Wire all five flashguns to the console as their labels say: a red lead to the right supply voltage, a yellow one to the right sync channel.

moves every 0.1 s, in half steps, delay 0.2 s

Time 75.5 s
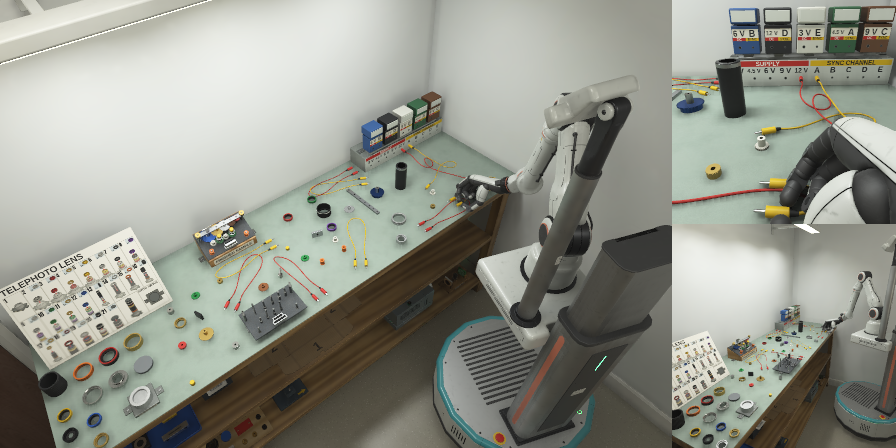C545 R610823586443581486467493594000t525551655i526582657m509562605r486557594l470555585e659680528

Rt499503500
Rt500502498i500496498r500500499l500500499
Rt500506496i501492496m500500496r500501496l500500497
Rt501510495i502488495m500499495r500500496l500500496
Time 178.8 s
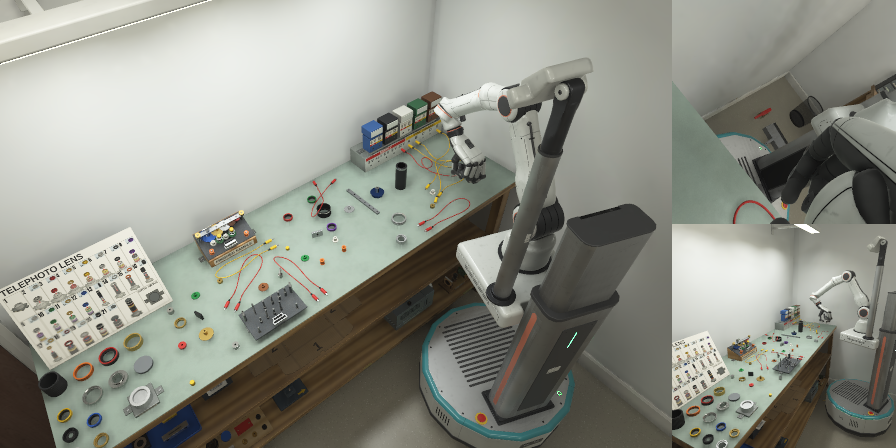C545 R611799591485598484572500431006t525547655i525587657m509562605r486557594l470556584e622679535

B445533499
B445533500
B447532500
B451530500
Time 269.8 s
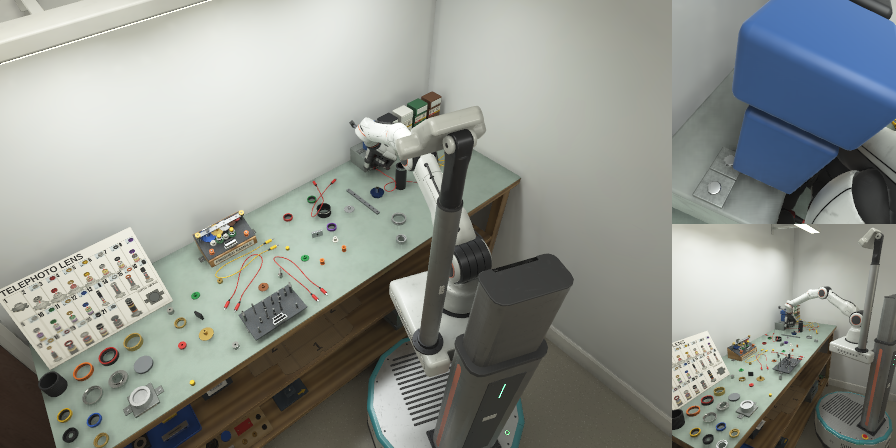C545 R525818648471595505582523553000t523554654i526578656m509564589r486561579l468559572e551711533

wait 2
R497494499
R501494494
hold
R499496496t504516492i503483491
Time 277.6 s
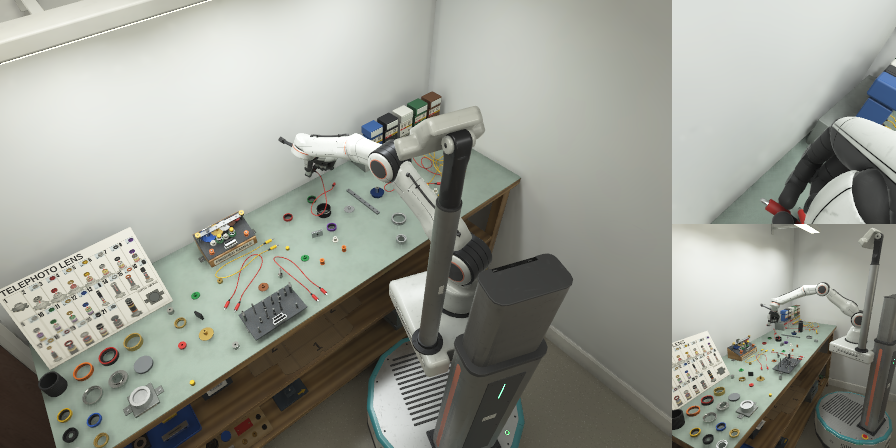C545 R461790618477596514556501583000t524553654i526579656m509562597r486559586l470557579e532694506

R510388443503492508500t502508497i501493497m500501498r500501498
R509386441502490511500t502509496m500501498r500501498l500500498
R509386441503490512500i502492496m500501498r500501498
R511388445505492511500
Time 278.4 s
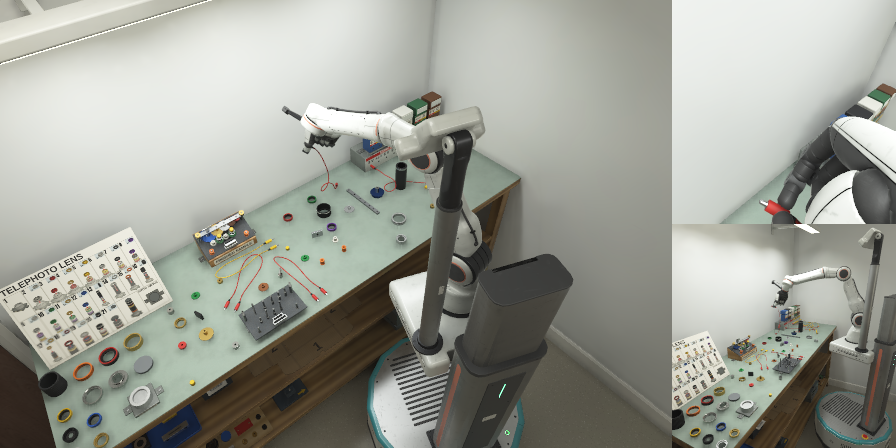C545 R465741594460590519546502589000t524553654i527578657m509563592r486560582l469558574e557669479

R595444536504512509500m500501499r499500498l500501499
R601468556502516506500
R600488568499518503500i502491495
R599498571499518503500t502509496i502492496m500500499r500501499
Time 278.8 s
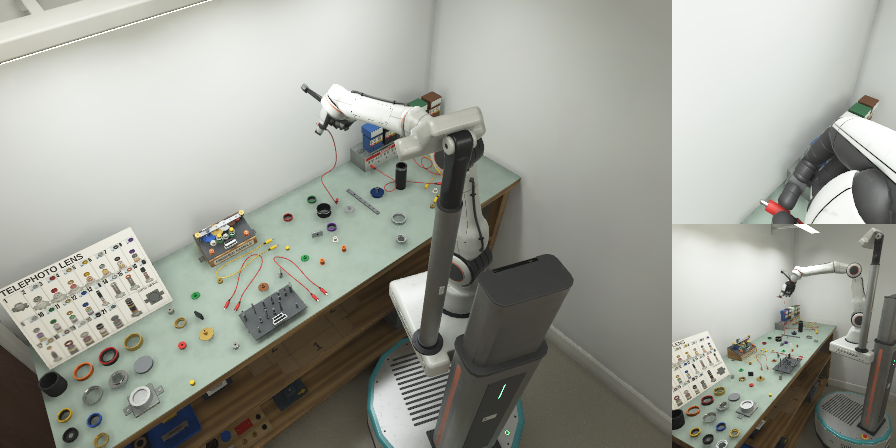C545 R482725598454585525552503585000t524553654i526578657m509564590r486561580l469559573e567666473

R600504573499520503500t502510495i502491495
R600504576501520502500t502511495i502490495
R598512572501518502500
R599522571498518501500
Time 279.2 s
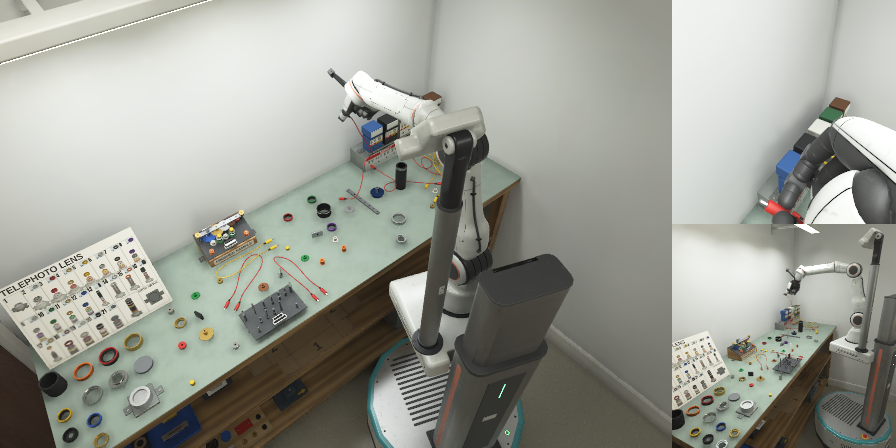C545 R504725614455584530563506578000t525553654i527578657m509564589r486561579l469560572e568667478

R592540567496518501500i501489494
R586556561494518499500
R575578552491514497500
R564594542488510496500
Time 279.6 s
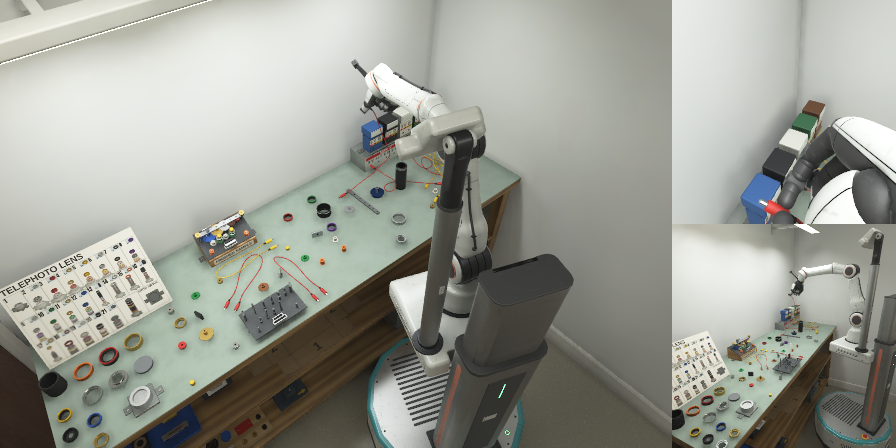C545 R525731629458585533572509569000t525554655i526578657m509564589r486561579l469560572e568669487

R549610530485508495500
R536612519485506495500
R527616511486504497500
R523620509486504497500
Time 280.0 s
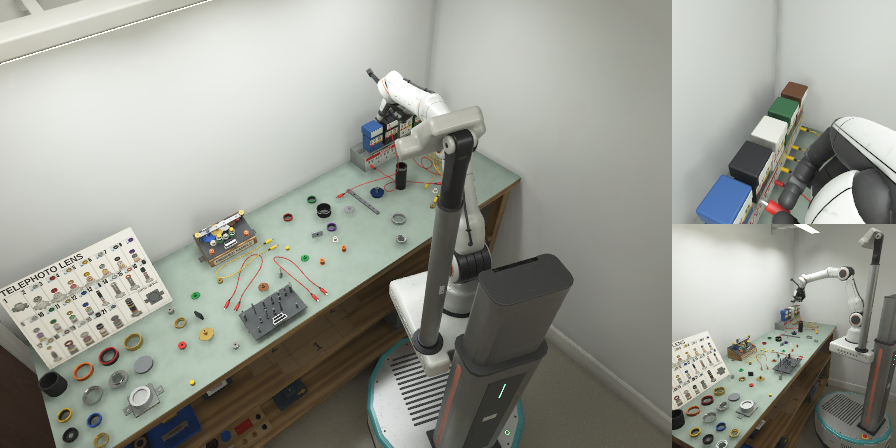C545 R538756638462589525576515563000t525553655i526578657m509564589r486561579l469560572e567675500

R518616510485504495500
R519614511484504498500
R514598510487502499500
R509580511492500498500
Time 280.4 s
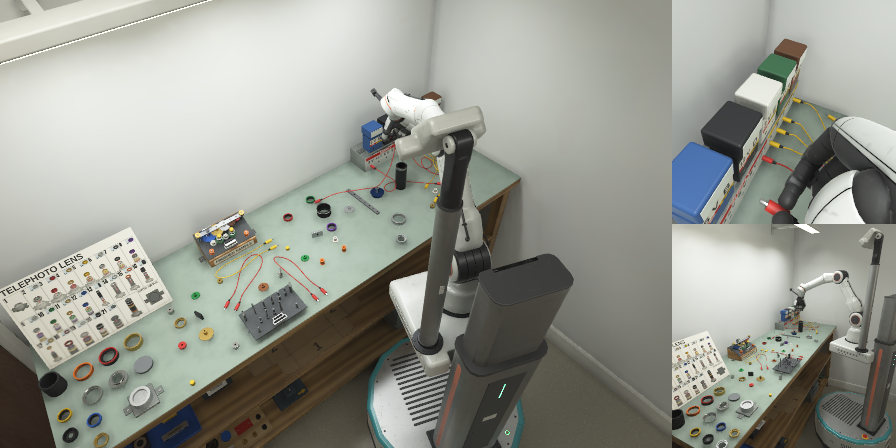C545 R542780639464592516578520559000t525553655i526578657m509564589r486561579l469560572e566683512

R499558510
R495540511
R494518506
Rt502510495i502491495
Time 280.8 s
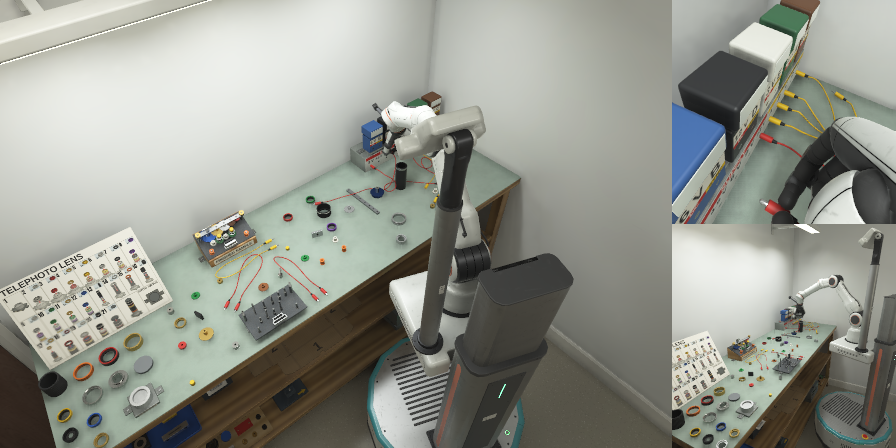C545 R544796642465593510578523558000t525553655i526578657m509564589r486561579l469560572e564690520

Rt502506497i501495497
Rt502505498i501496498
hold
hold
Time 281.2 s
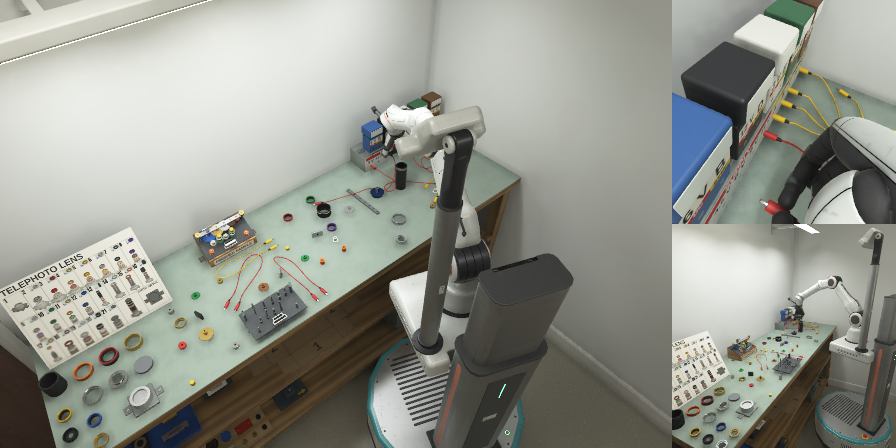C545 R543798643465593511578523558000t525553655i526579657m509564589r486561579l469560572e564690520

R501500497
hold
hold
hold
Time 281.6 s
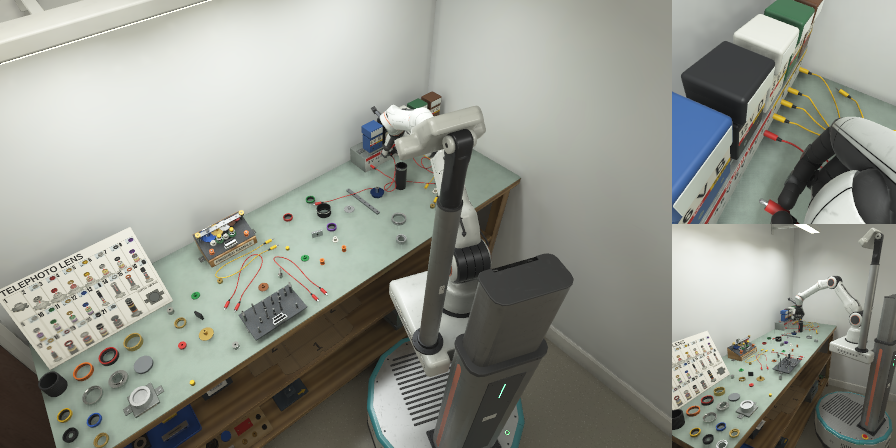C545 R543798643465593511578523558000t525553655i526579657m509564589r486561579l469560572e564690520

R489498512489498490500
R478500524476494482500
R473504528482494488500t501507497i501494497
R479510523495498496500t501508496i501493496
R487520516t501509496i501492496
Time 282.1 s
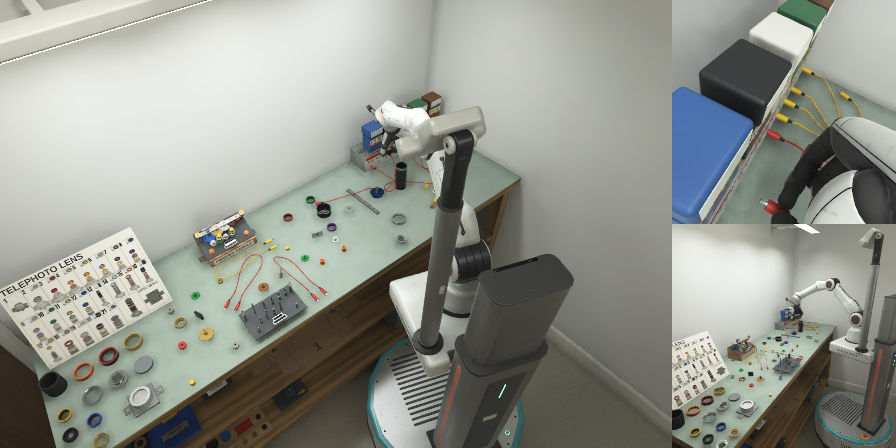C545 R540798646472596500579523557000t525553655i526579657m509564589r486561579l469560572e560700528

R492532510t502510495i502491495
R498544504t502509496i502492496
R499548503t501505498i500495498
R500550500t501506497
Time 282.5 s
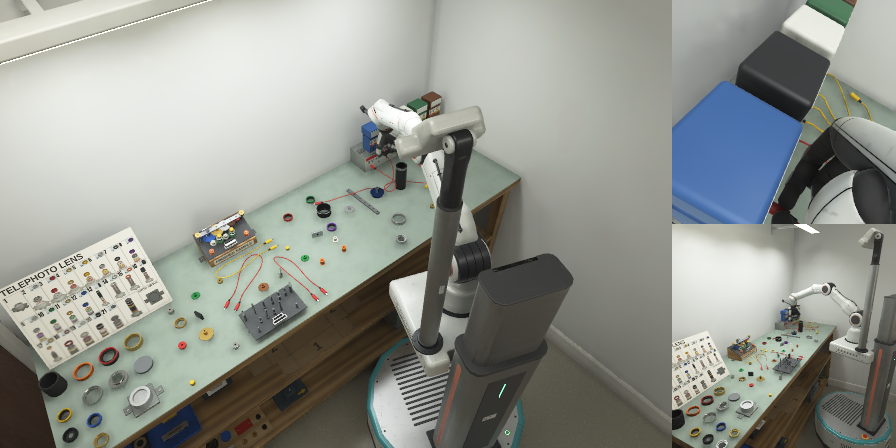C545 R537804649473596499579523557000t525554655i527579657m509564589r486561579l469560572e558705531

R500546500t501505498
R500534500t501506497i501495497
R500522500t501505497
R500508500i501495498
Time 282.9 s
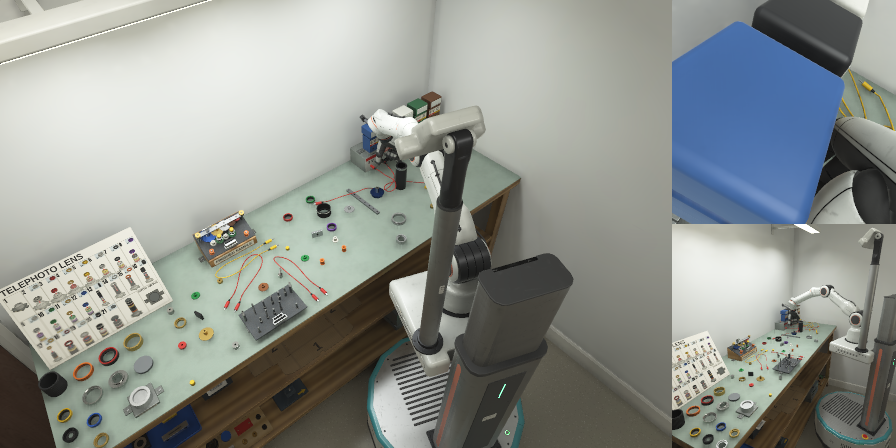C545 R537815650473596499579523557000t525553655i526579657m509564589r486561579l469560572e557709534

R500502500
R498498504
R496498508
R496498508
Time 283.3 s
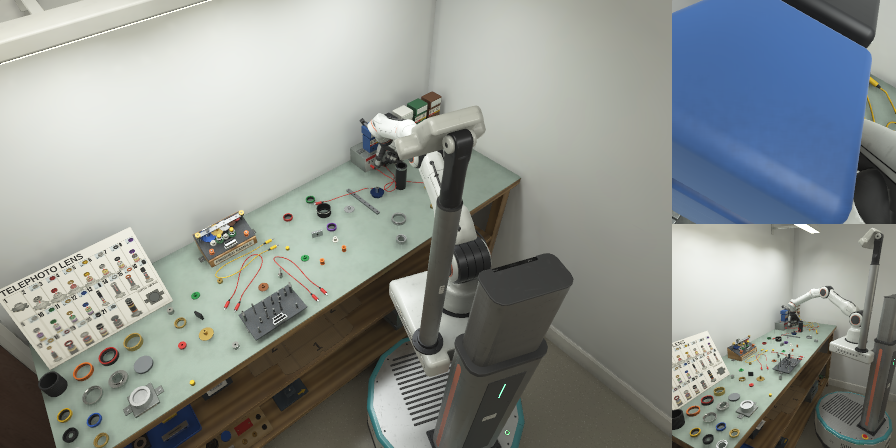C545 R537818650472596500579523557000t525553655i526579657m509564589r486561579l469560572e557711534

R496498505
R498496504
R495498503t502506497
Rt502508497i501494497
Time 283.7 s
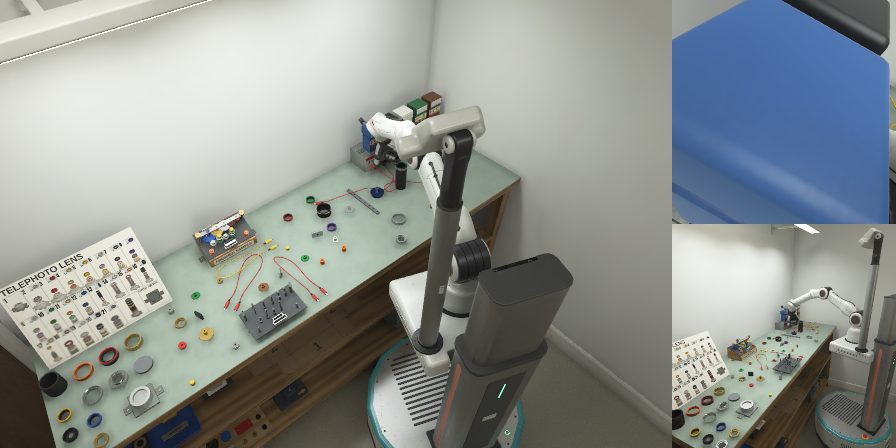C545 R536818652473596500579523557000t525553655i526579657m509564589r486561579l469560572e557713535

Rt502509496i501493496
Rt502510496i501492496
Rt503510495i502490495
Rt503514493i503487493m500500501
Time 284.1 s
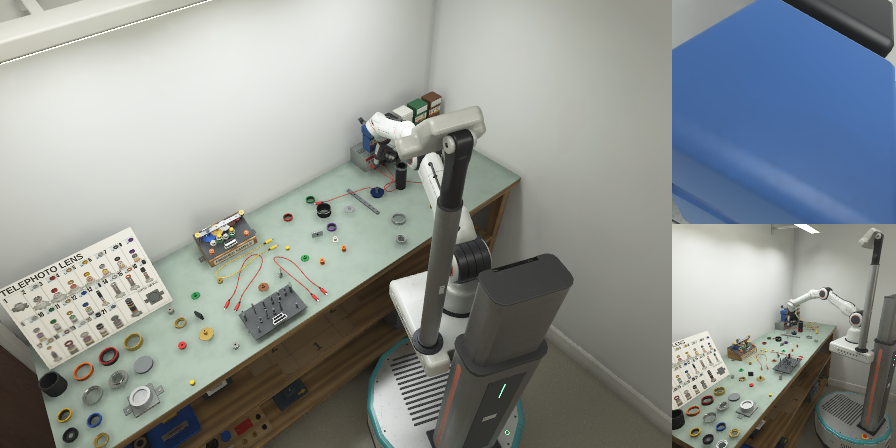C545 R536818652472596500579523557000t525553655i526579657m509564589r486561579l469560572e556713535

R497496502t504521489i504481489r500500501l501499501
R496496505t504522488i504479487
R493496504t504522487
R493496504r500500499l500500499
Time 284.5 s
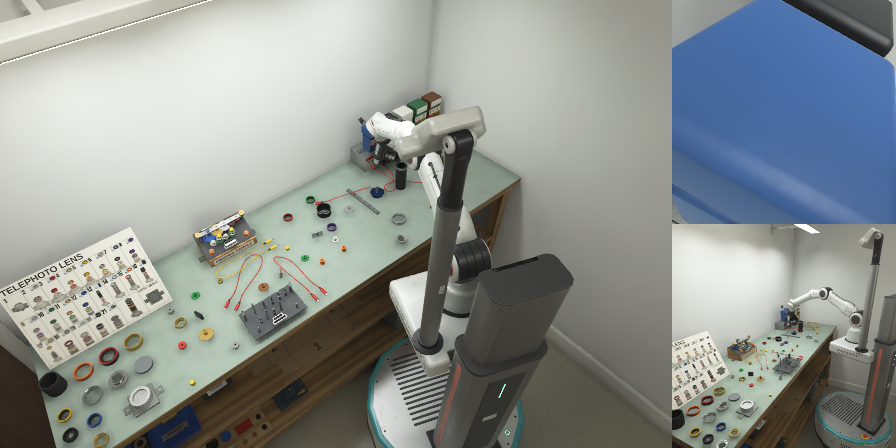C545 R536818652472596500579523557000t524554655i526579657m509564589r486561580l469559573e556714536

R492496505
R493496507
R491496508
R488496508
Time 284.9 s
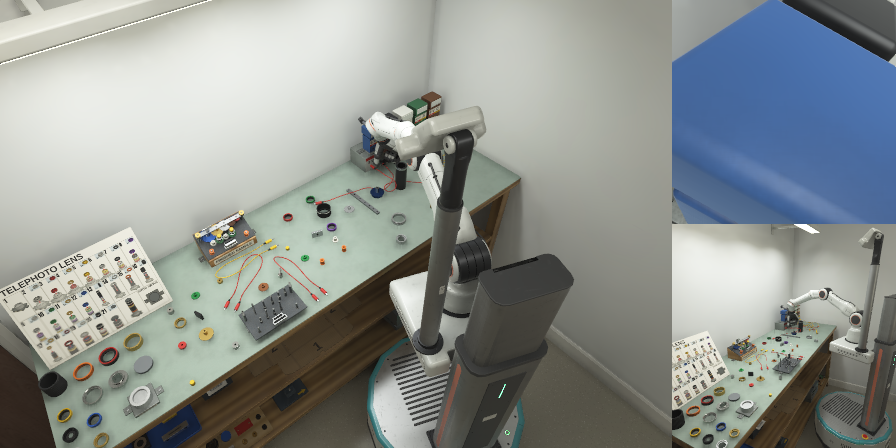C545 R535818653472596500579523557000t524555654i526579657m509564589r486561580l468559572e556715536

R488496508
R488496508t505522488i505478486m500500499
hold
hold
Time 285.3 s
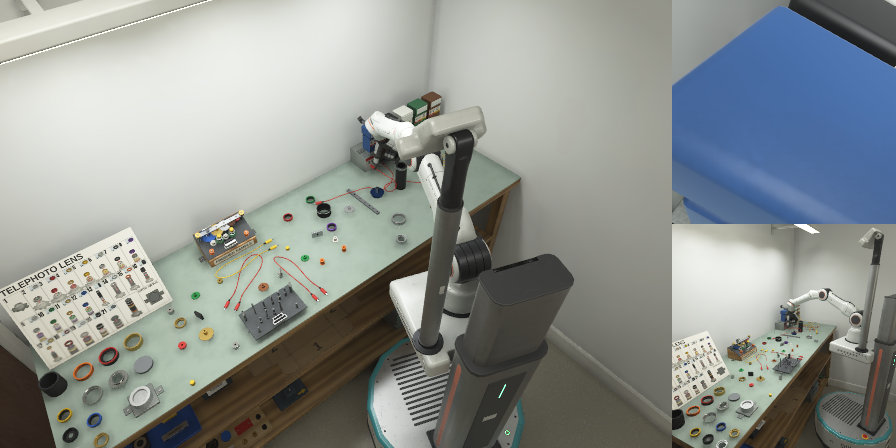C545 R535818654472596500579523557000t523555654i526579657m509564589r486561579l468559572e556716537

hold
R496496498
R498496494
R498496494
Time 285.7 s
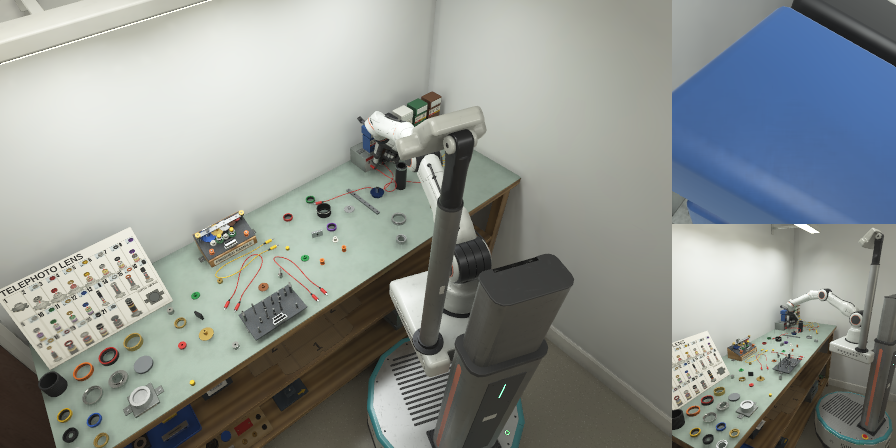C545 R535818654472596500579523557000t523555654i526579657m509564589r486561579l468559572e556716536

R498496494t503516491i504483490
R498496497t500506497i501494497
R496496498t499499500i500501500
Rt500499500i500501500
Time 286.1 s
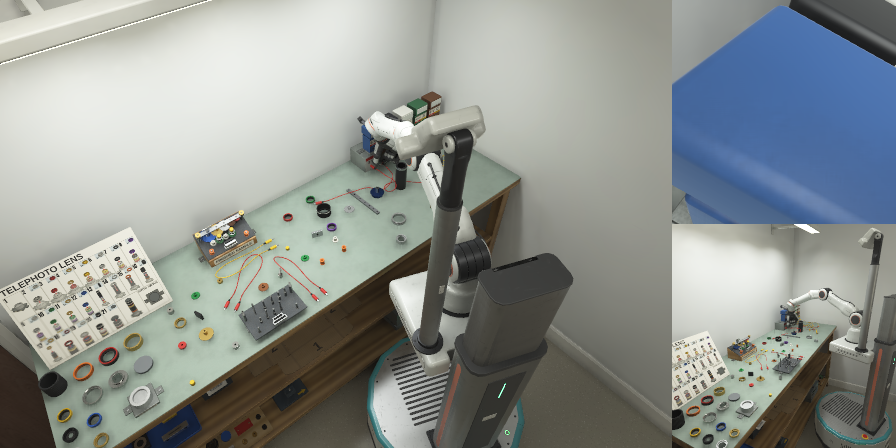C545 R535817654472596500579523557000t524555655i526580657m509564589r486561579l468559572e556715536

R498496497t500498500i500501500
R506482491t500497500i500501500
R513460487500498500500i500501499
R515434483499494503500
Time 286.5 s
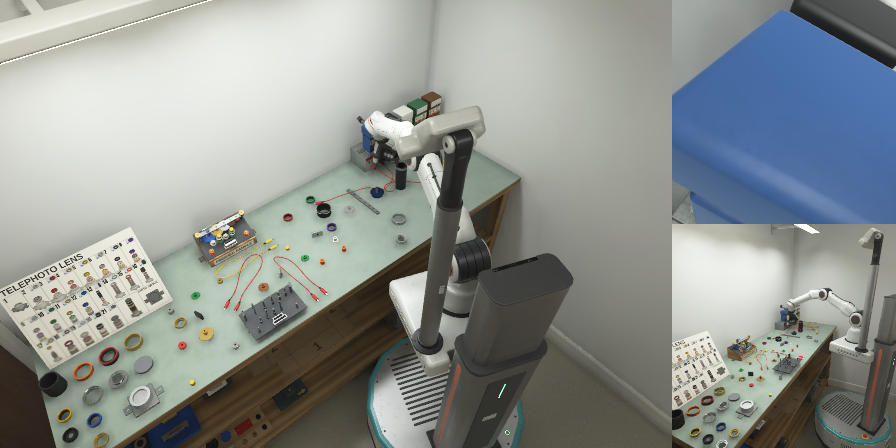C545 R535816653472596500579523557000t523553655i525583658m509564589r486561579l468559572e556713536

R512422475498486504500t501498500i500502499m500498507r500499502l500499502
R505424453492476505500t501495500i500504500m500499508r500497509l501497507
R496434428487468506500m500500508r500498506l501498505
R480458411484462505500m499500508l501499507
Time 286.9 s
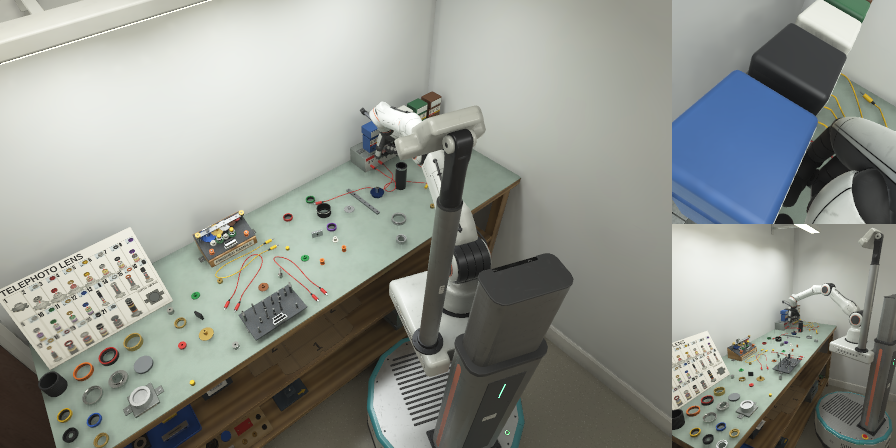C545 R536801647470595495572526565003t524549654i526585657m509563595r486559583l469557575e560701529

R465480403483458507500m499499507r500500503l501499505
R457494402482454509500m500499505l501499506
R452494402485450510500m500500503r500500503l501500503
R452496402486450512500m500500502r500500503
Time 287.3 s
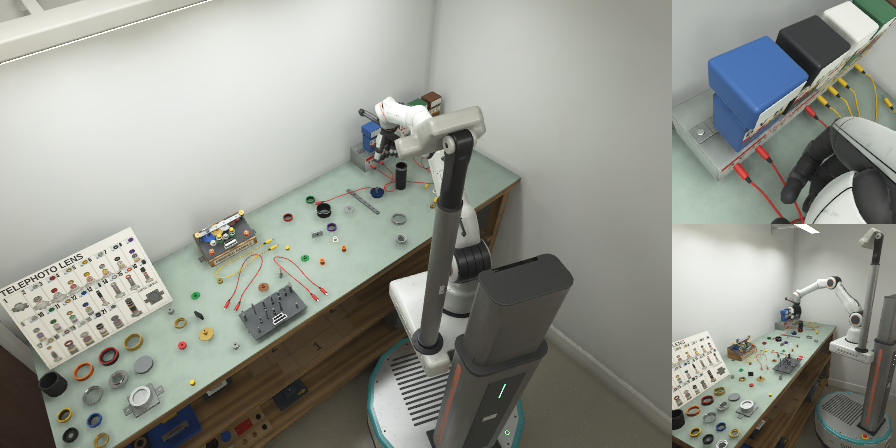C545 R530795625470592475547537580006t524546654i526587657m509562603r486558589l470555583e563688518

R452498402489448512500r500500503
R452500402491448515500
R451498400494448516500r500499502
R454498401497448517500
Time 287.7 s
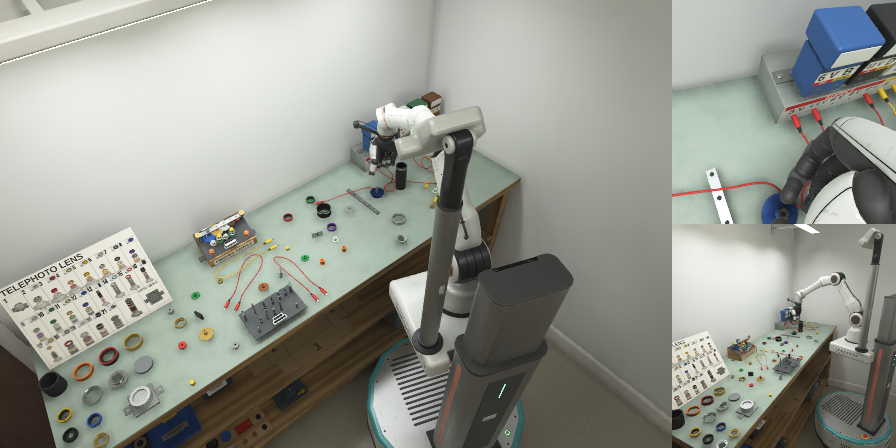C545 R518795601477587457506546589006t524546654i526587657m509562605r486558592l470556584e563681509

R453498399499446517500
R453500399502446518500
R453500399505448518500
R453498399506450520500
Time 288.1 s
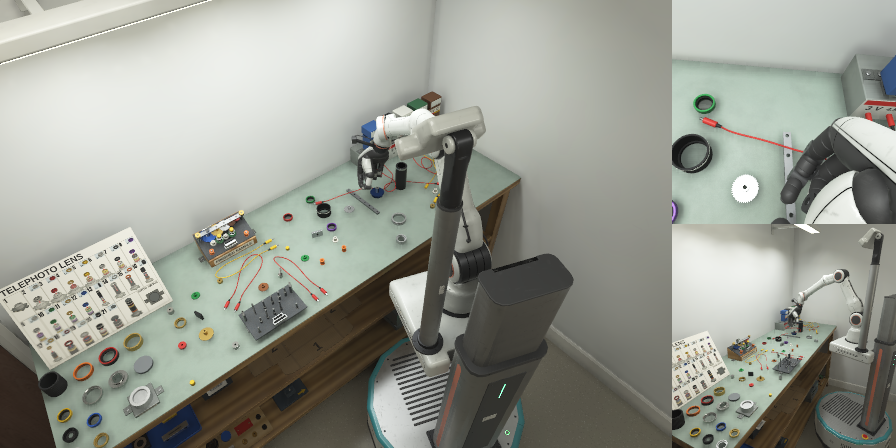C545 R509794582485586451469543585006t524546654i526587657m509562605r486557593l470556584e564676501

R452498398509450521500
R455498398510450519500
R454498394513450520500
R455496395515452519500
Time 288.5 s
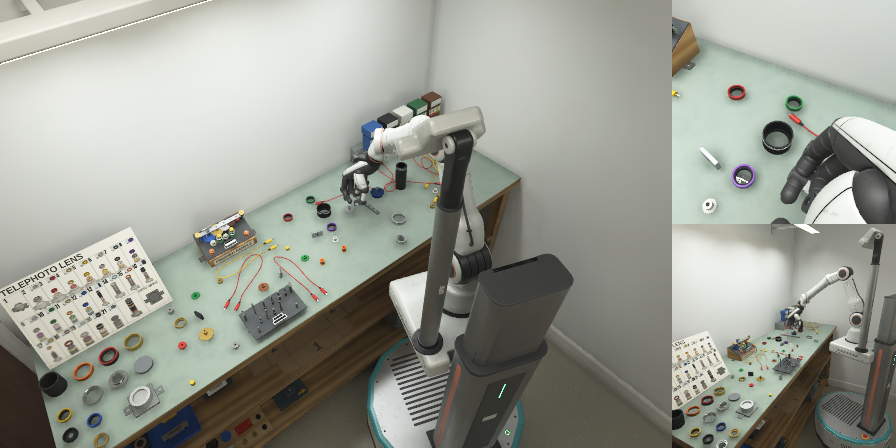C545 R498794560493588454434531569006t524546654i526587657m509562605r486557593l470556584e564671491

R455498395517454518500
R454500394518454520500
R454504394518454520500
R456512393517454518500
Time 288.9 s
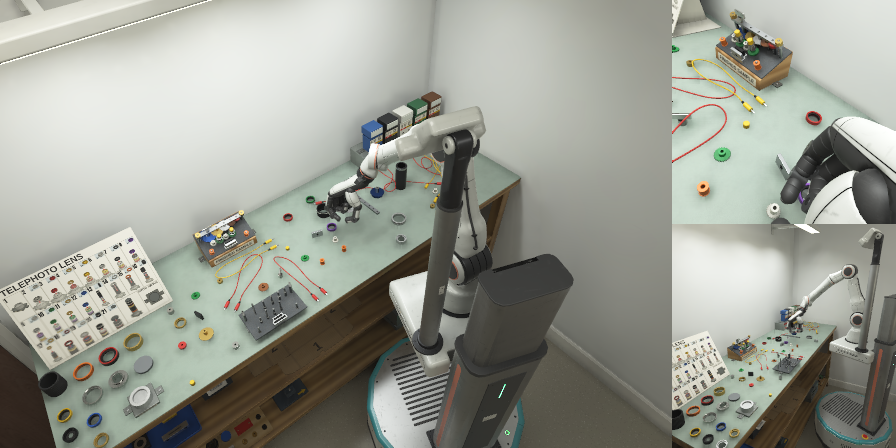C545 R487795535496594467409510539006t524546654i526587657m509562605r486557593l470556584e565668481

R457518394515454516500
R455526395514456515500
R456534397513456513500
R457542399511458510500
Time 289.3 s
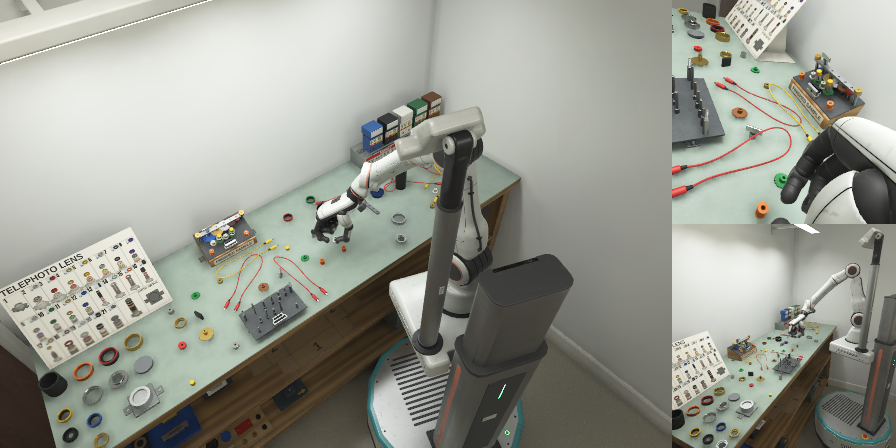C545 R478798516496597478401498511006t524546654i526587657m509562605r486557594l470556584e564667476

R459546405508460509500
R466546419504468507500
R475544437503476505500
R486542464501486504500
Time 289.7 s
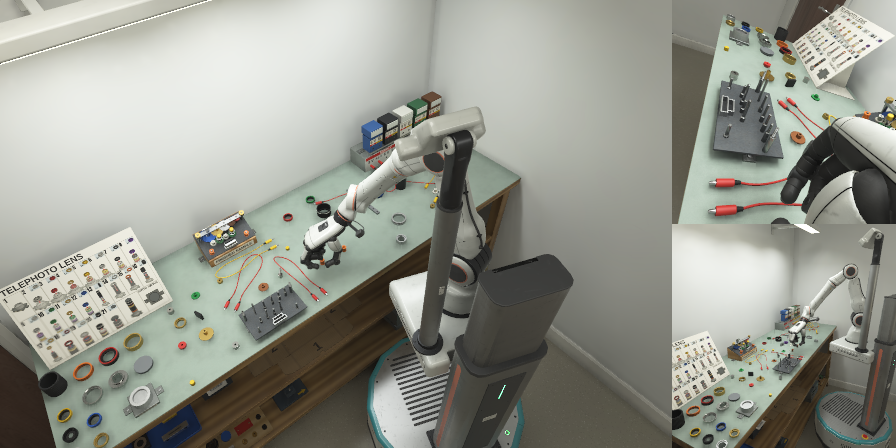C545 R468808496497599485402494481006t524546654i526587657m509562605r486557594l470556584e555669477

R493538483
R498524494498500501500
hold
hold
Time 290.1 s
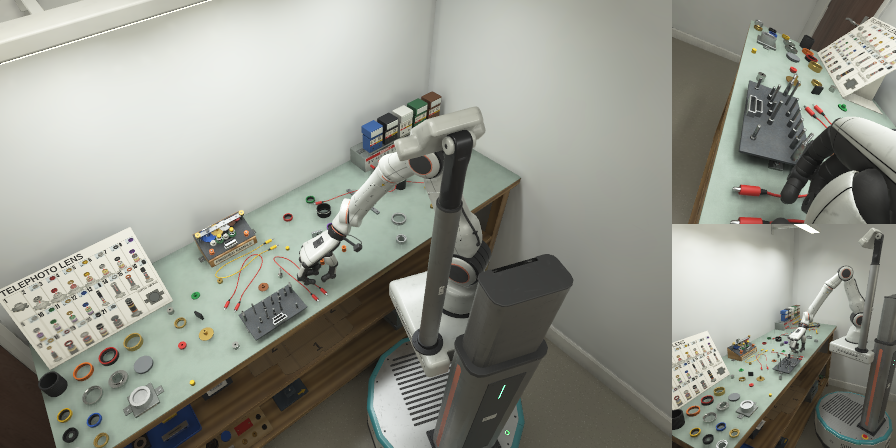C545 R466816491497599485403493475006t524546654i526587657m509562605r486557594l470556584e549672480

hold
R511516488492500491500
R520532480486498483500
R515534483490498488500
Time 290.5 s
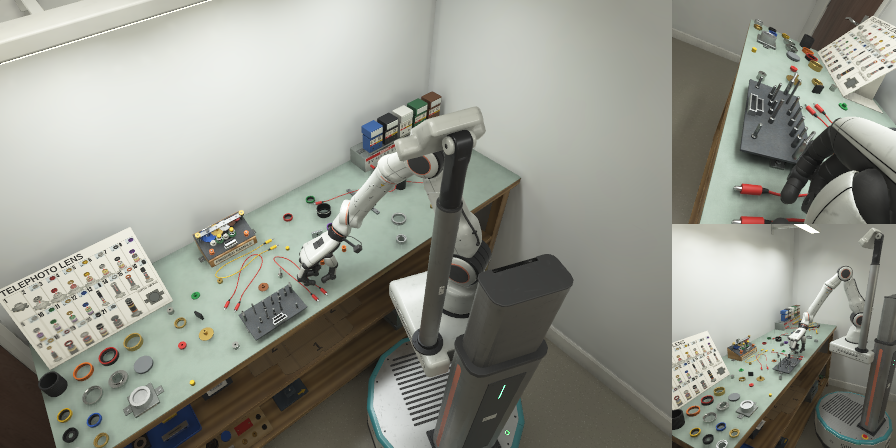C545 R467817490500598483403495475006t524546654i526587657m509562605r486557594l470556584e547673481

R507524488497500495500
R503514493
R502508499
R503504501
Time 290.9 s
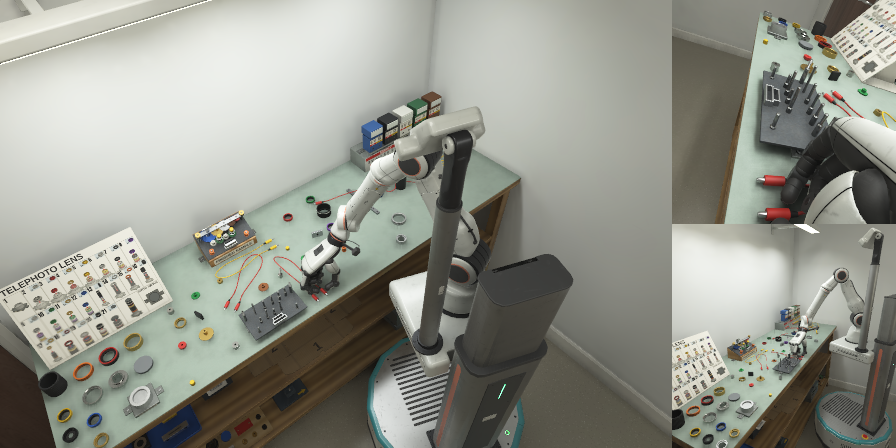C545 R469823487506597478403500474006t524546654i526587657m509562605r486557594l470556584e543675483

Ri499500500
hold
hold
Rt500500501
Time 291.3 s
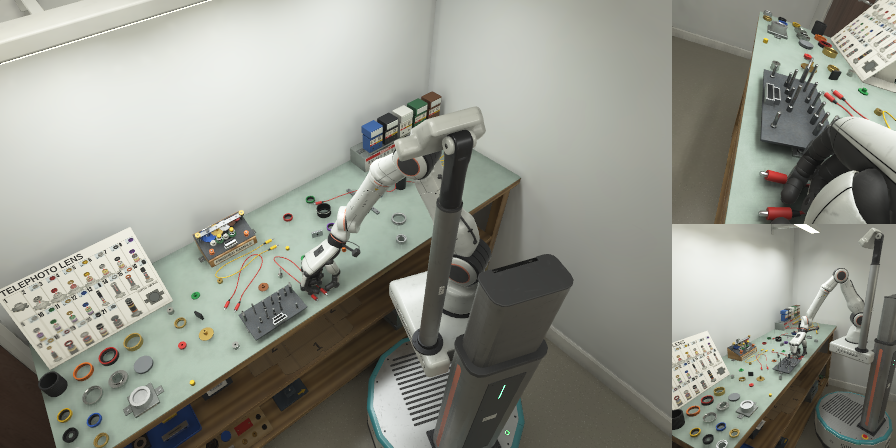C545 R469824487506597478403500475006t524547654i525587656m509562605r486557594l470556584e543675483

hold
hold
Rt500504500i501496500
Ri501495500
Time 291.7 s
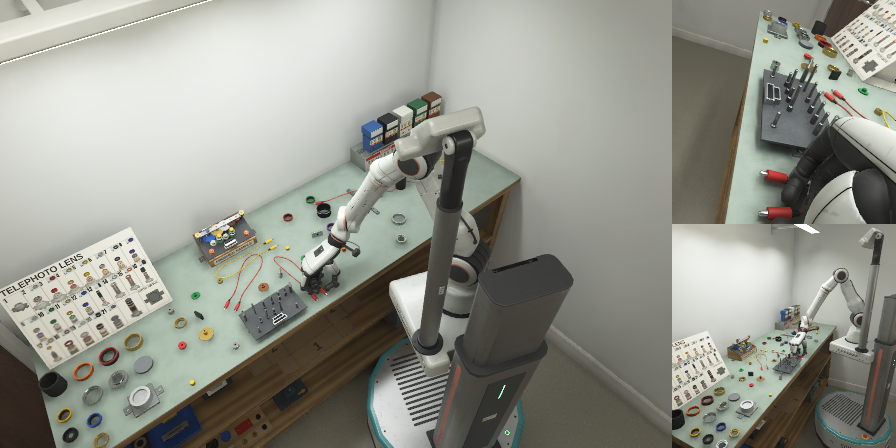C545 R469824487506597478403500475005t525547654i525587656m509562605r486557594l470556584e543675483

Rt500504500
R502500499i500495500
Rt500498500i500499500
Rt500501499i500498499m500500499r500500499
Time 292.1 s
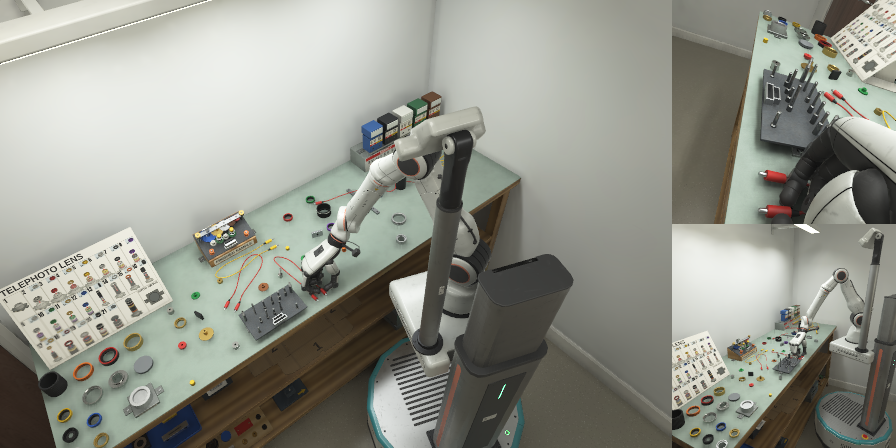C545 R469824487506597478403500475000t525551654i526582657m509562605r486557594l470556584e543675483

Rt500506497i501494496m500500496r500500496l500500497
Rt501510496i502491495m500500495l501500496
R502500499m500500495r500500496l501501496
R502500499t501509497i501492497m500500495r500500496l501501496
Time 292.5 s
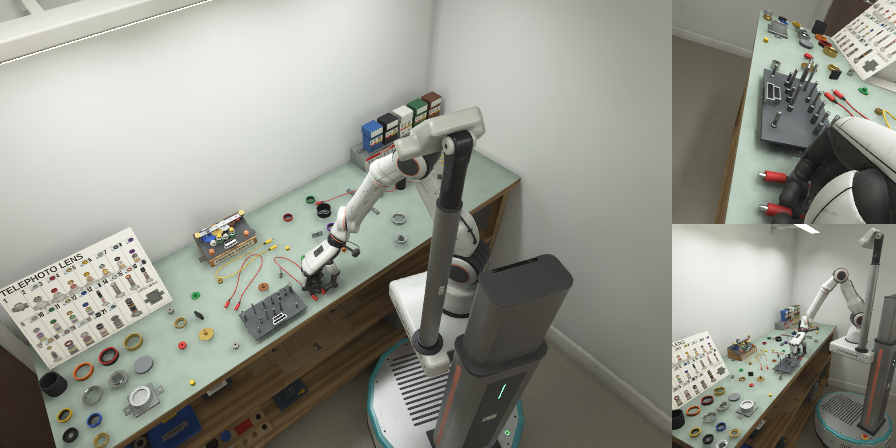C545 R469824487506597478403500474000t525552653i526579655m509562601r486557590l470556582e542676483

R503502501m500500496r500500496
Ri501491497m500500496r499501496l500501497
Rt501509496m500500496r499501496l500501497
Rm500500496r500501496l500501497
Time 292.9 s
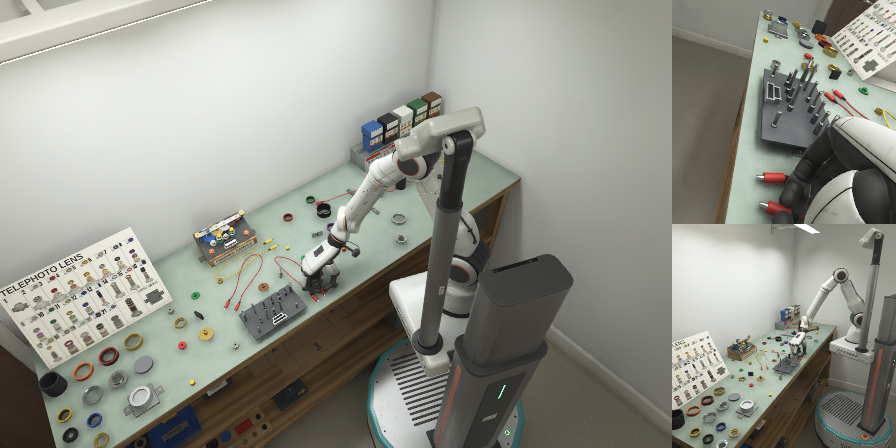C545 R469824487506597478403500474000t525553654i526579655m509562595r486558585l470557577e542676483

Rm500501496r500501497l500501497
hold
Rm500502498r499502498l500501498
R504494499
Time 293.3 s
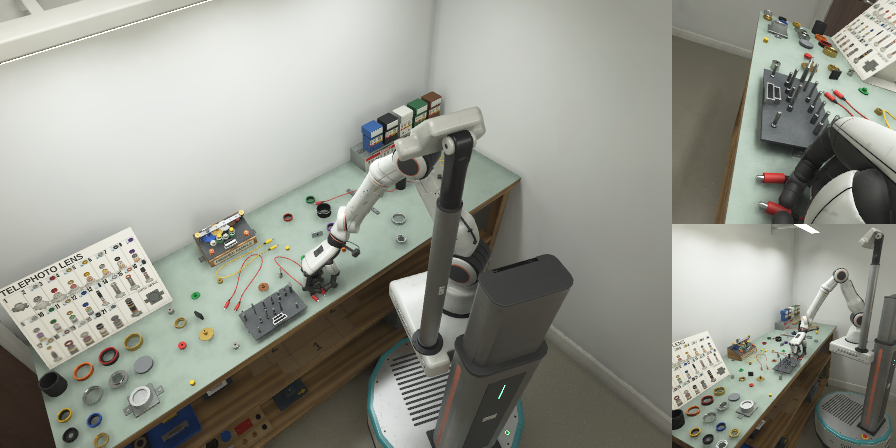C545 R469824487506597478403500474000t525553654i526578655m509563590r486558581l469559573e542676483

R503476501
R500452500499500503500t501511495i502491495r500502499
R498428504504502507500
R496410508508504512500
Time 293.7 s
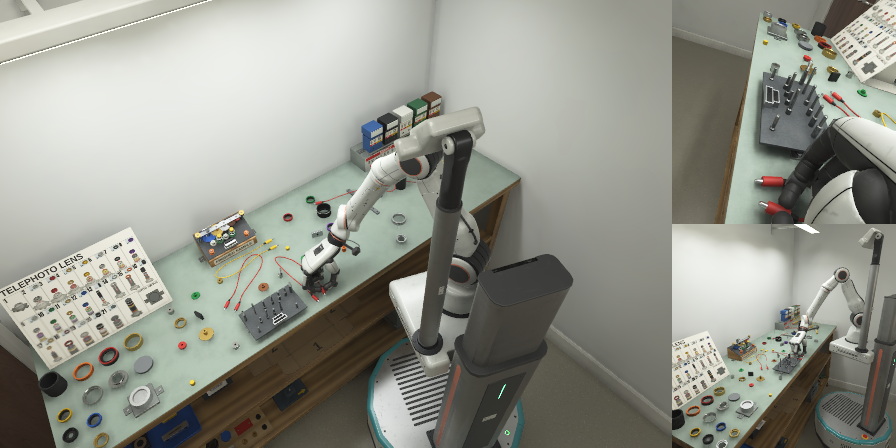C545 R469817487504598479403499475000t525553654i526578656m509564589r486561580l469559572e546673481

R492396510510504515500
R492386513511504517500
R490380514511504517500
R489380509508506516500
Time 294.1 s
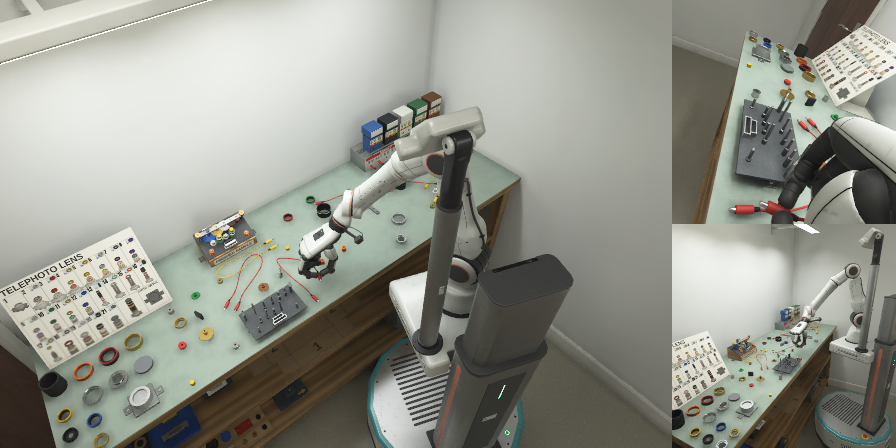C545 R467797490493599486403490477000t525553654i526578656m509564589r486561579l469559572e564666469

R491380504508504516500
R495378496508502512500
R498378489504500507500
R500378486
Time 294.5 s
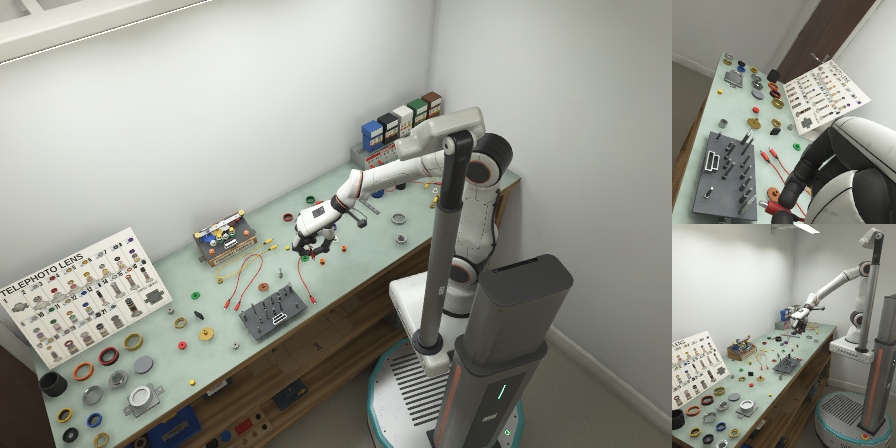C545 R464770491481598494404481480000t525553654i526578656m509564589r486561579l469559572e582664457

R500378478499498498500
R502378474501496497500
R505382471
R506384470500496500500
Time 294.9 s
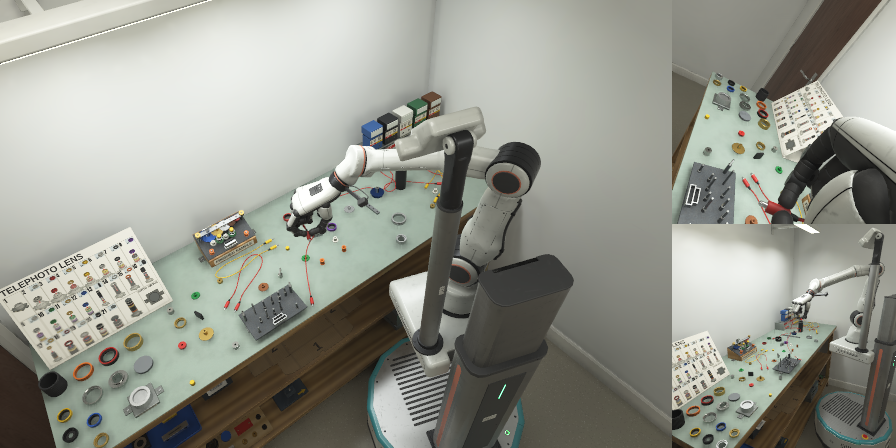C545 R464744487481598495404480478000t525553654i526578656m509564589r486561579l469559572e593666450

R507394474499498503500
R506410480499498503500
R504432488499498503500
R503452493499500503500
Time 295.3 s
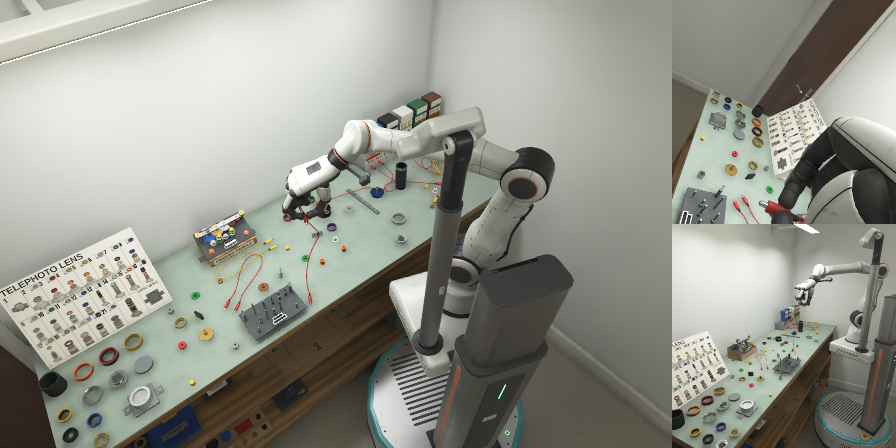C545 R465719481479598496405478477000t525553654i526578656m509564589r486561579l469559572e599667448

R504466495501500502500
R504472495501500502500
R501474497
R502476499
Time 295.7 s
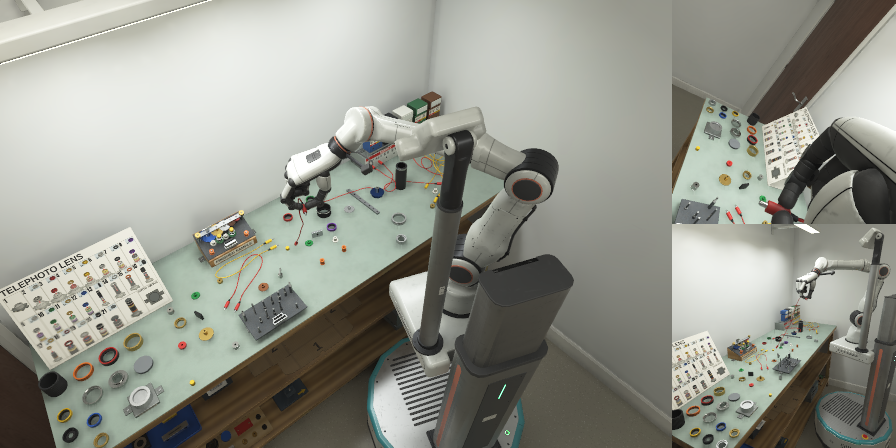C545 R465712480478597497405477477000t525553654i526578656m509564589r486561579l469559572e601668448

R503476498498500501500
R503476498499500503500
R503476498
R503476498501500502500
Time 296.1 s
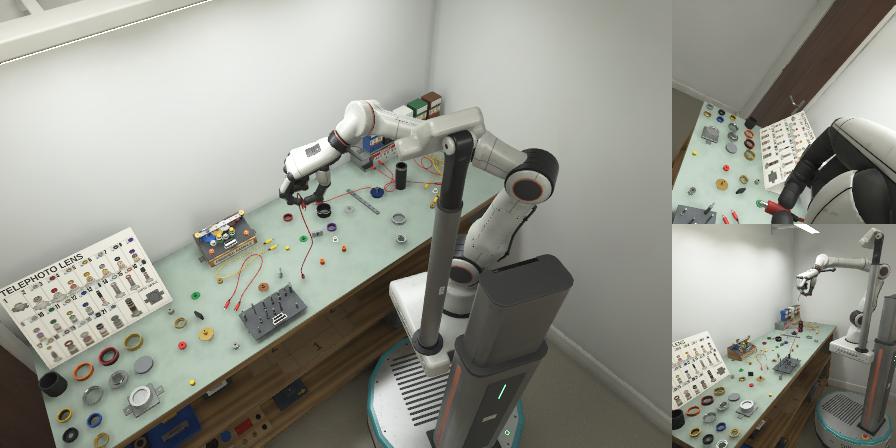C545 R465707479476597496406476477000t525553654i526578656m509564589r486561579l469559572e601668448

R502474499501502502500
R503474498
R503474498
R503476501499500503500
